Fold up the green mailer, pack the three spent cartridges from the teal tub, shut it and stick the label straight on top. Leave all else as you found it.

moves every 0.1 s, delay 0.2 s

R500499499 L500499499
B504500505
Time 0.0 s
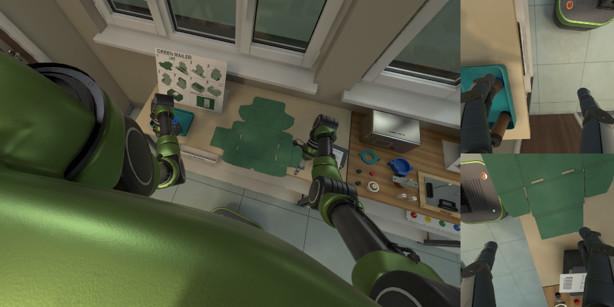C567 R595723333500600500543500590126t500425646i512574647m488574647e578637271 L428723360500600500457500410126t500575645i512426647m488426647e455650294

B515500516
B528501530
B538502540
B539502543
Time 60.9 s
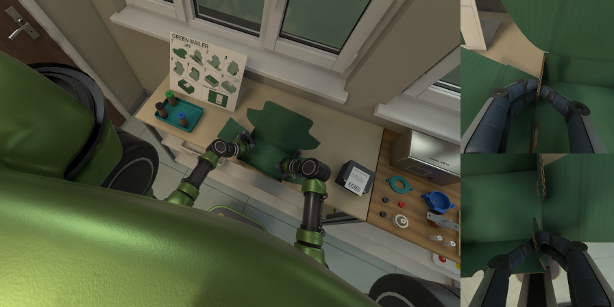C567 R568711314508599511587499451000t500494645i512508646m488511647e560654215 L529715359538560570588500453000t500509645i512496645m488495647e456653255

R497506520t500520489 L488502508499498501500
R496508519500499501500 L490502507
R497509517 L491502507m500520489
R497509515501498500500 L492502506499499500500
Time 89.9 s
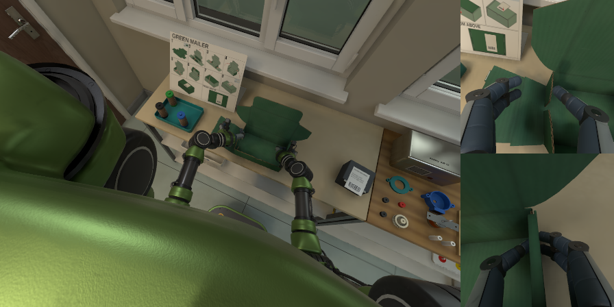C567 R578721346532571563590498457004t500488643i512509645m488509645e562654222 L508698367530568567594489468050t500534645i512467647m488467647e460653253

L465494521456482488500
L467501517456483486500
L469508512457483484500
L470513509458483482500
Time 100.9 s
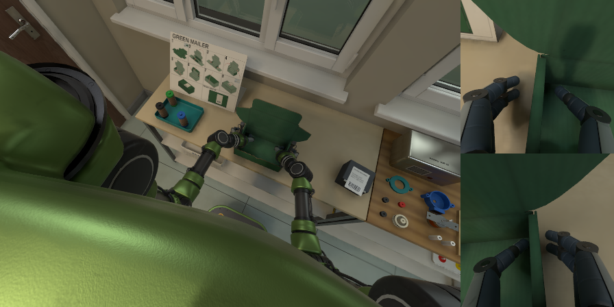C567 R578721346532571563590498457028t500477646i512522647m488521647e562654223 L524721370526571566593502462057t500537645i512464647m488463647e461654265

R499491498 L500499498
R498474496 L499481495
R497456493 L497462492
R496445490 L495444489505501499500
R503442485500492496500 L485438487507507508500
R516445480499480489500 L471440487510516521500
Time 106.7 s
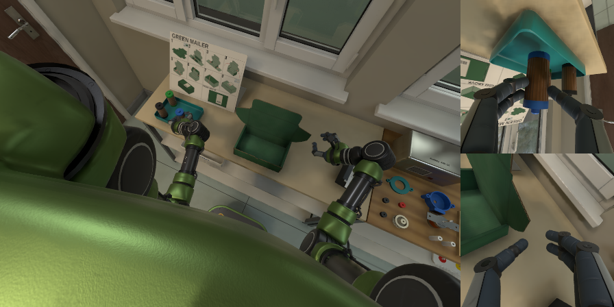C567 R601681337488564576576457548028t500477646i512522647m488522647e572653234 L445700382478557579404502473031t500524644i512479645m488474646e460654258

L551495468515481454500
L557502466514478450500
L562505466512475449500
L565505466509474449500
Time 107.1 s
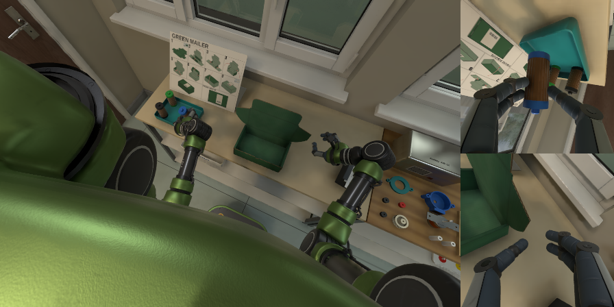C567 R601681338488564576576457548028t500477646i512522647m488522647e572653234 L456691375487552584415538463031t500524644i512479645m488474646e458653251

L567505466505472449500
L568504466501471449500
L569503467497470449500
L571502468494470450500
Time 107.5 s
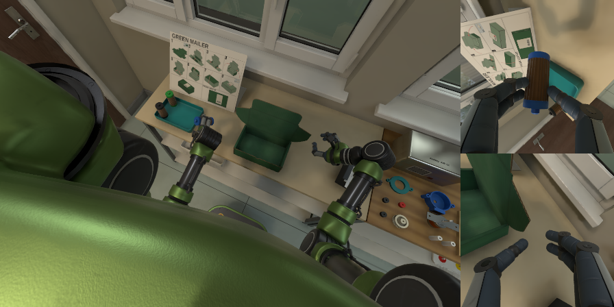C567 R601681338488564576576457548028t500477646i512522647m488522647e572653235 L477692365491548587461579453031t500524644i512479645m488474646e452651247

L572501469490470451500
L572500470486471451500
L572499472482471452500
L573499474478471453500
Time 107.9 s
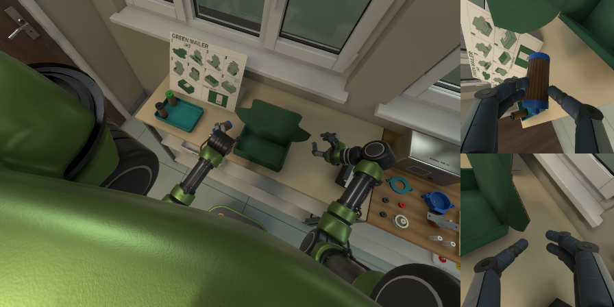C567 R601681338488564576576457548028t500477646i512522647m488522647e572653235 L502693354491558581532578447031t500524644i512480645m488474646e448652251

L573499476476472454500
L569499477475474457500t500494499m500509498
L550499483481482469500i500501500
L528499490488490482500t500494499i500502500
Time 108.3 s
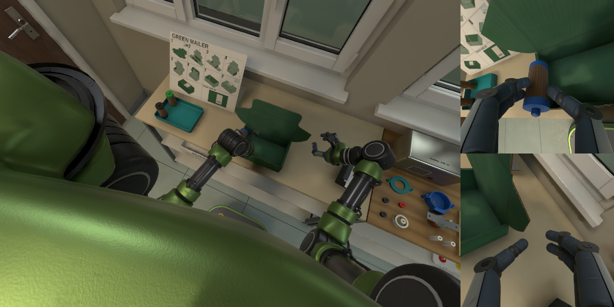C567 R601681338488564576576457548028t500477646i512522647m488522647e572653235 L522693346501575566575544450028t500523644i512481645m488475646e450653255

Lt500495499i500503500m500503500
Lt500505502i500496502m500496502
Lt500505502i500497502m500496502
Lt500505502
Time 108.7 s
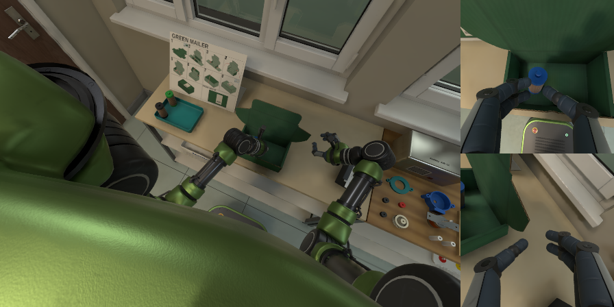C567 R601681338488564576576457548028t500477646i512522647m488522647e572653234 L535693342512583554590513459016t500516643i512483645m488483645e452653258

hold
hold
hold
hold
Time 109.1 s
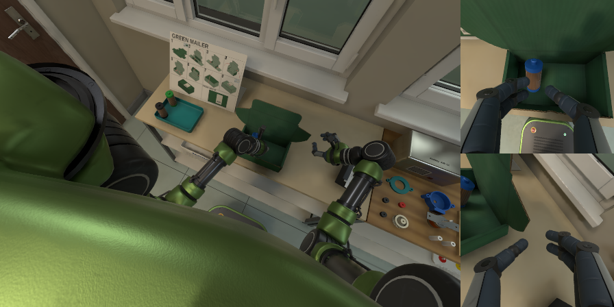C567 R601681338488564576576457548028t500477646i512522647m488522647e572653235 L536693342513583554590513459025t500521645i512480647m488479646e452653258

hold
hold
hold
hold
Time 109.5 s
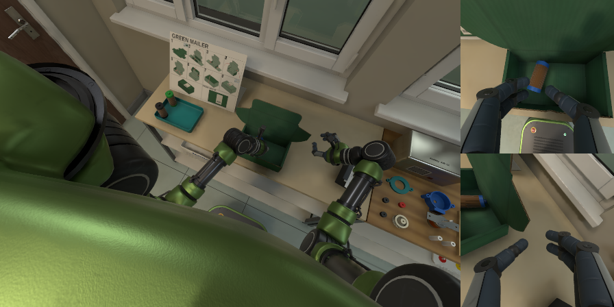C567 R601681338488564576576457548028t500477646i512522647m488522647e572653235 L536693342513583554590513459025t500521645i512480647m488479646e452653258

L474499509505508513500t500506500i500494500m500494500
L448499519509516526500t500515500i500485500m500486500
L426499528512523537500m500486500
L418500530512526541500
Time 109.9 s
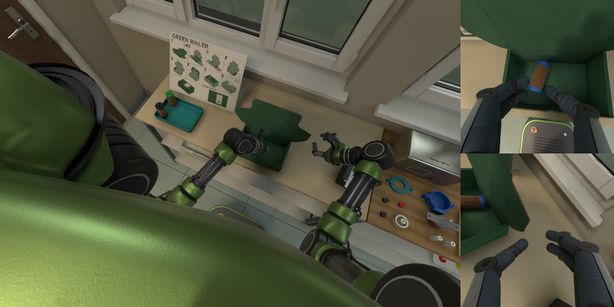C567 R601681338488564576576457548028t500477646i512522647m488522647e572653235 L534693342512583554589515457027t500523645i512479647m488478647e452653258

L416501531510527542500
L415501531508528543500
L415501532505528543500
L415501532502528544500
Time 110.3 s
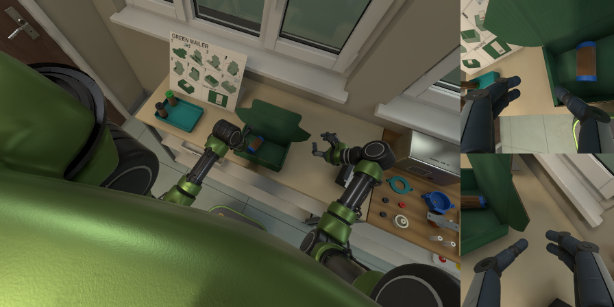C567 R601681338488564576576457548028t500477646i512522647m488522647e572653235 L506693353493575565555558440054t500536645i512465647m488465647e454653256

L415500533498527545500
L416499533495527546500
L416496534492526547500
L416495534489525548500
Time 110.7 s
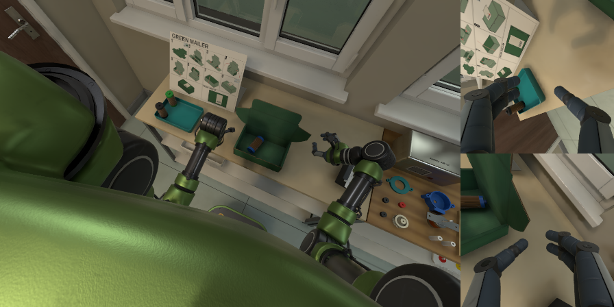C567 R601681338488564576576457548028t500477646i512522647m488522647e572653235 L479694364480567572502573432055t500536645i512465647m488465647e458654257

L416494534486524548500
L416494534483523548500
L417496535480522548500
L419501536480520545500
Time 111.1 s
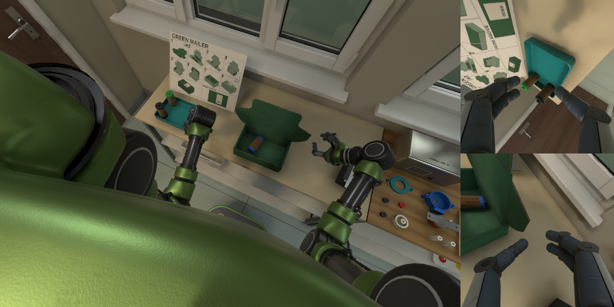C567 R601681338488564576576457548028t500477646i512522647m488522647e572653234 L456693374469563572455557431055t500536645i512465647m488465647e461654262

L433515534483516536500
L450527531489510524500
L471526521494505513500
L486516512
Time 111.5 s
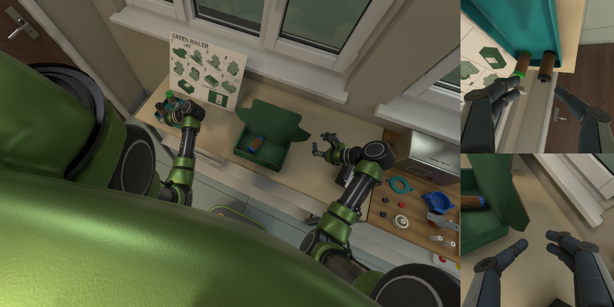C567 R601681338488564576576457548028t500477646i512522647m488522647e572653234 L430693385456559568422512438055t500536645i512465647m488465647e462654272

L495505504
hold
hold
hold
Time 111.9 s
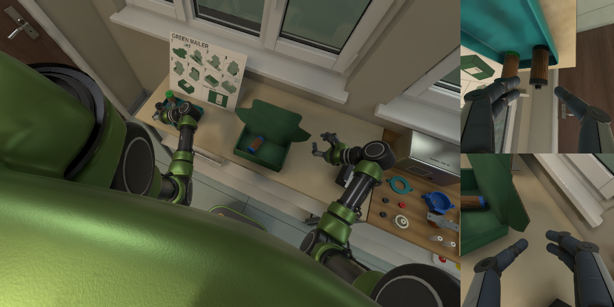C567 R601681337488564576576457548028t500477646i512522647m488522647e572653234 L422700390452558566419500442055t500536645i512465647m488465647e462654278

L491513508
L483526516
L478532523
L480529523
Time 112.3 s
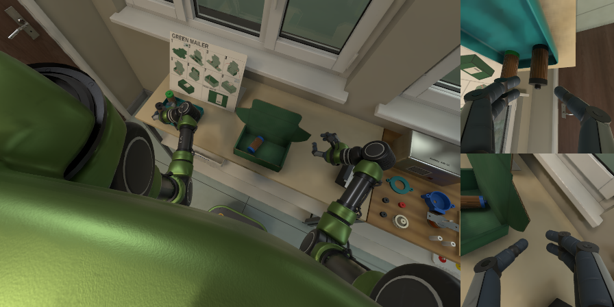C567 R601681338488564576576457548028t500477646i512522647m488522647e572653234 L422700391452557566419500442055t500536645i512465647m488465647e462654279

L486518516
hold
hold
L500499499
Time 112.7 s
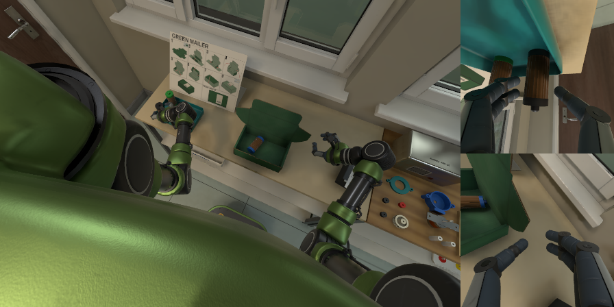C567 R601681337488564576576457548028t500477646i512522647m488522647e572653234 L416710398452557566419500442055t500536645i512465647m488465647e461652289

hold
hold
hold
Lt500496500i500504500m500504500
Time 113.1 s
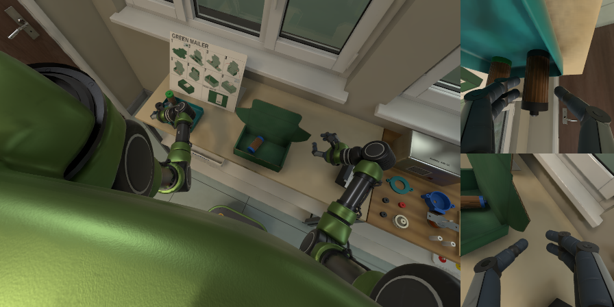C567 R601681337488564576576457548028t500477646i512522647m488522647e572653234 L415710399452557566419500442055t500536645i512465647m488465647e461652290

Lt500488500i500512500m500512500
Lt500488500i500512500m500512500
Lt500492500i500507500m500508500
Lt500498499i500502499m500502499
Lt500493497i500505498m500505498
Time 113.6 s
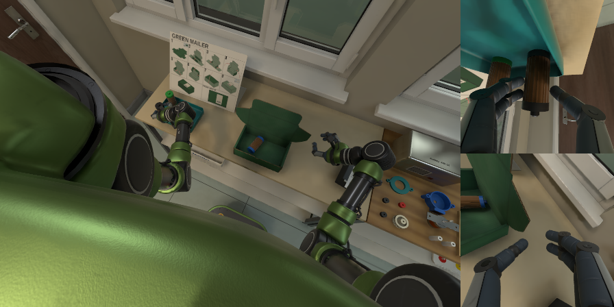C567 R601681337488564576576457548028t500477646i512522647m488522647e572653234 L415710399452557566419500442038t500528646i512473647m488472647e461651290

Lt500488496i500509497m500509497
hold
L500495499t500488497i500510498m500510498
L500478499
L501458498501500499500
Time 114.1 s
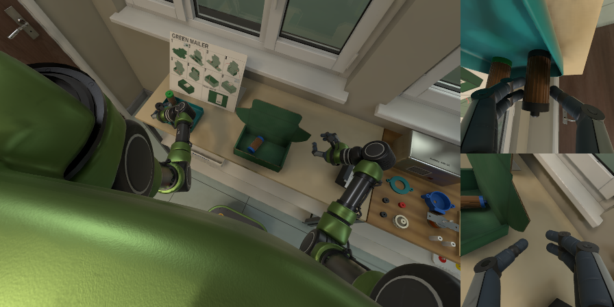C567 R601681337488564576576457548028t500477646i512522647m488522647e572653234 L415711399452557566419500442036t500527645i512474646m488473646e461651290

L508445493505500494500
L518445484510498488500
L538461472517495477500
L556479462523491468500
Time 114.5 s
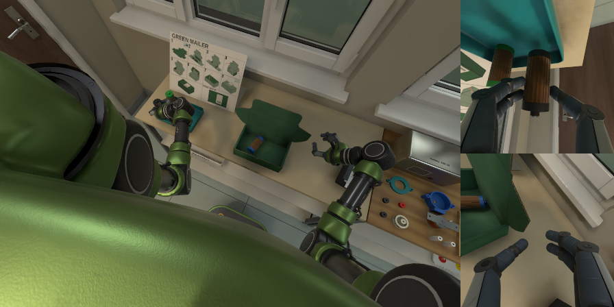C567 R601681337488564576576457548028t500477646i512522647m488522647e572653234 L416701398453557567419502442036t500526645i512474647m488473646e461652286

L569494456526487460500
L574501454525485457500
L576504454522484455500
L577506454519484454500
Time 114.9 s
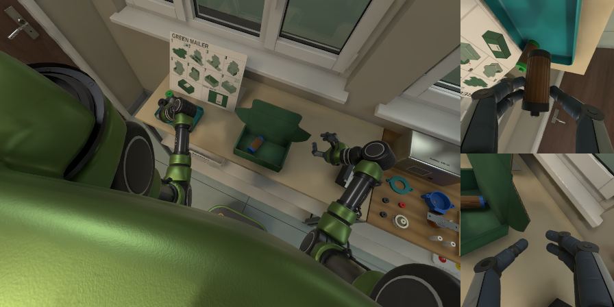C567 R601681337488564576576457548028t500477646i512522647m488522647e572653234 L434691387466553577433544440036t500526645i512474647m488473646e462654266

L577506455516483453500
L578506455513483453500
L578505457508482455500
L579504458504482457500
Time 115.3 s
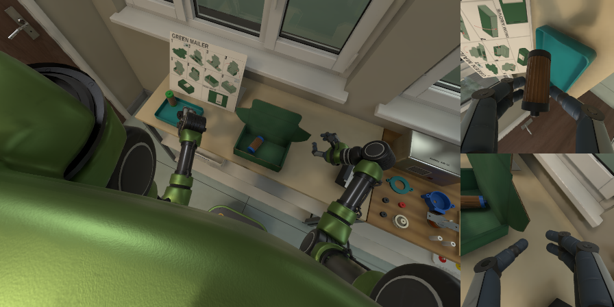C567 R601681338488564576576457548028t500477646i512522647m488522647e572653234 L456692375476550583470577444036t500526645i512474647m488473646e459653253

L580503461499481459500
L581502462495481460500
L582501464491482461500
L582500465487483461500
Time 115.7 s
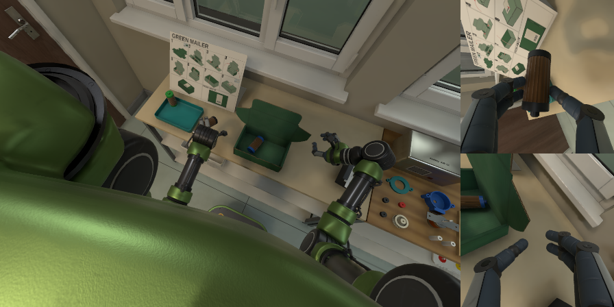C567 R601681338488564576576457548028t500477646i512522647m488522647e572653235 L484694361484555582527582450036t500526645i512474647m488473646e451651246

L583498467483483462500
L583498468480484463500
L584497469476484464500
L584497471473485464500
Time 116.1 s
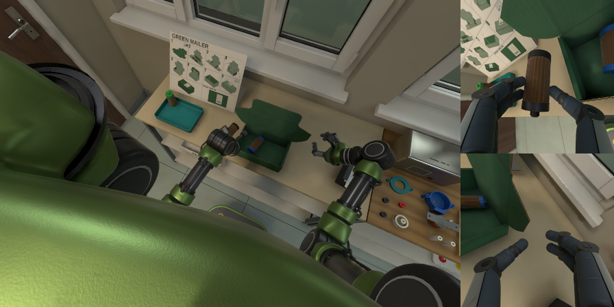C567 R601681338488564576576457548028t500477646i512522647m488522647e572653235 L511694350495570571566556450036t500526645i512474647m488473646e449652252

L584497472469486465500
L579497474469488467500
L557497481477491476500
L532498489486495486500
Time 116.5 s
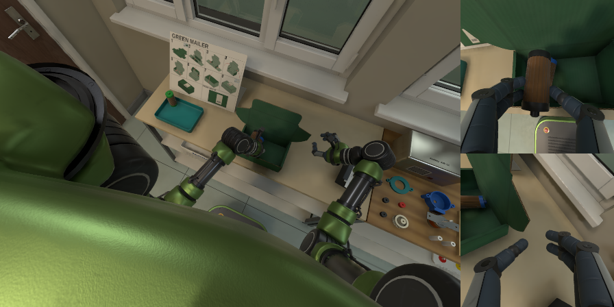C567 R601681338488564576576457548028t500477646i512522647m488522647e572653235 L534693341512584552586517453036t500526645i512474647m488473646e453653258

hold
hold
hold
hold
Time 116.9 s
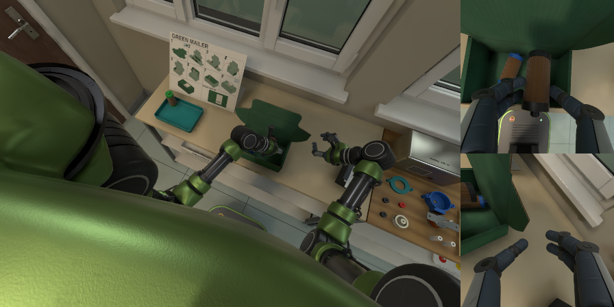C567 R601681338488564576576457548028t500477646i512522647m488522647e572653234 L549693336527589536590489459036t500526645i512474647m488473646e457654263

L505516502498500495500
L510533504496500490500
L514548505494500486500
L515552506493500484500
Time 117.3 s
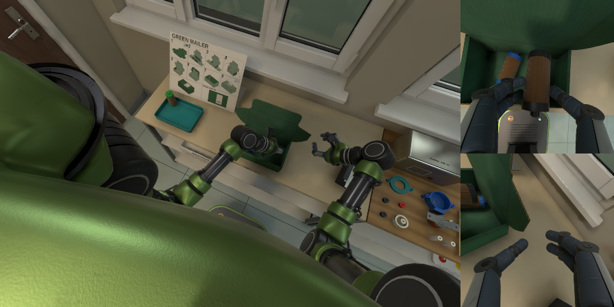C567 R601681338488564576576457548028t500477646i512522647m488522647e572653234 L550694336528589535590488459036t500526645i512474647m488473646e457654263

L513549506494500486500
L511544504495500488500
L509535502
L507526500
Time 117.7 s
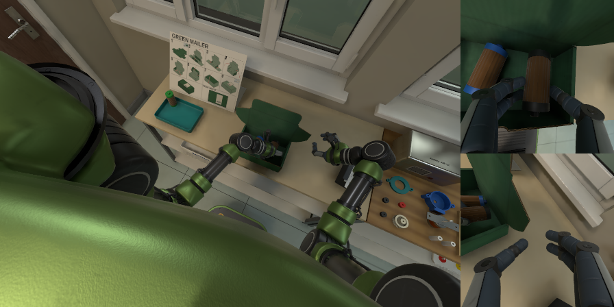C567 R601681338488564576576457548028t500477646i512522647m488522647e572653234 L555709338542586529587471460036t500526645i512474647m488473646e459654265

L504515499
hold
L500503498
hold
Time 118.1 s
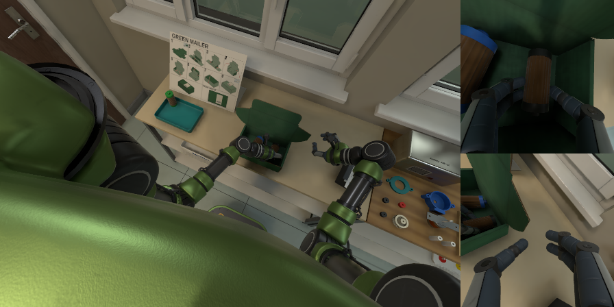C567 R601681338488564576576457548028t500477646i512522647m488522647e572653234 L558719338547584527585464461036t500526645i512474646m488473647e462654268

hold
L500502499499500500500t500491498i500507498m500508498
Lt500497499i500503499m500503499
Lt500501500i500499500m500499500
Lt500502500i500498500m500497500
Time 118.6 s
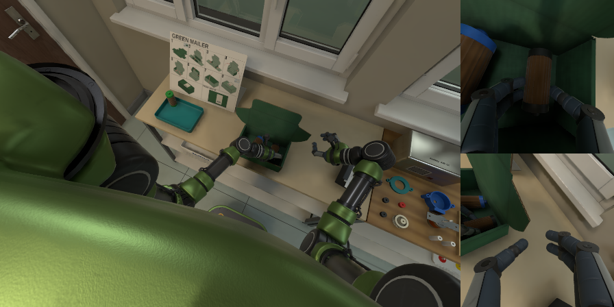C567 R601681338488564576576457548028t500477646i512522647m488522647e572653235 L558719339547584527585465461036t500527645i512474646m488473647e462654268

Lt500502500i500496501m500496501
Lt500503500i500495500m500494501
L499501498t500508500i500492500m500490501
Li500494500m500488501
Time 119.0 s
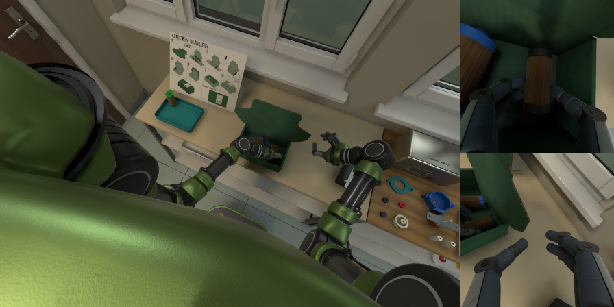C567 R601681338488564576576457548028t500477646i512522647m488522647e572653235 L558719339547584527585465461042t500530645i512471647m488473646e462654268

Lt500504500m500487501
Lm500487501
L498499498m500486501
L494486498501500502500
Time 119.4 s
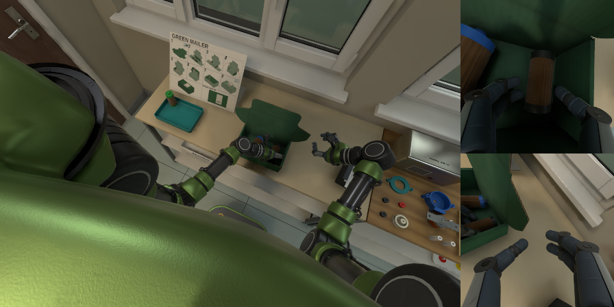C567 R601681338488564576576457548028t500477646i512522647m488522647e572653235 L558719339547584527585464461052t500537645i512465647m488470645e462654268

L489470497502500505500m500486502
L484452496505500510500m500491501
L481441495507500514500m500504500
L476437495509502519500m500508500
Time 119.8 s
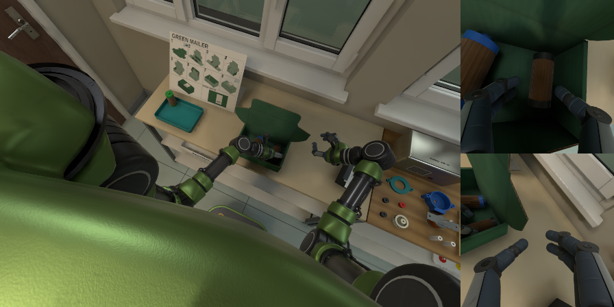C567 R601681338488564576576457548028t500477646i512522647m488522647e572653234 L556714338545585528586467460059t500537645i512465647m488457647e461654266

L470440500511504522500
L456456513515512526500m500504500
L443474527518519528500
L433490538518526529500
